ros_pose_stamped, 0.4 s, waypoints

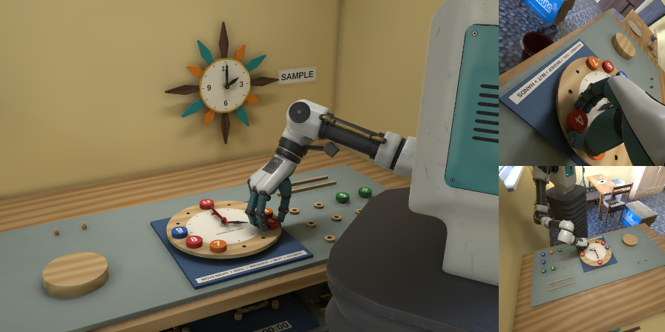R 422 -323 58, 0 -1 -100, 42 91 -1, 37, tips 15 21 124, 24 73 126, 7 73 125, -10 41 58, -22 40 53. Base. Camera -30 601 590, 45 -82 -37, -88 -48 0
pose: {position: {x: 0.4219, y: -0.3227, z: 0.0576}, orientation: {x: -0.216, y: -0.976, z: 0.003, w: 0.001}}
gripper: {position: 0.0368}
thumb: {thumb_x: 0.0148, thumb_y: 0.0212, thumb_z: 0.1244}
index: {index_x: 0.0239, index_y: 0.0732, index_z: 0.1257}
middle: {middle_x: 0.0066, middle_y: 0.0727, middle_z: 0.1252}
ring: {ring_x: -0.0099, ring_y: 0.0413, ring_z: 0.0578}
little: {little_x: -0.0218, little_y: 0.0402, little_z: 0.0529}
base: {forward: 0.0000, left: 0.0000, turn_left: 0.000}

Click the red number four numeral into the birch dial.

pose: {position: {x: 0.4219, y: -0.3227, z: 0.0676}, orientation: {x: -0.216, y: -0.976, z: 0.001, w: 0.002}}
gripper: {position: 0.0371}
thumb: {thumb_x: 0.0149, thumb_y: 0.0209, thumb_z: 0.1244}
index: {index_x: 0.0239, index_y: 0.0734, index_z: 0.1257}
ring: {ring_x: -0.0099, ring_y: 0.0405, ring_z: 0.0641}
little: {little_x: -0.0209, little_y: 0.0390, little_z: 0.0578}
base: {forward: 0.0001, left: 0.0001, turn_left: -0.001}
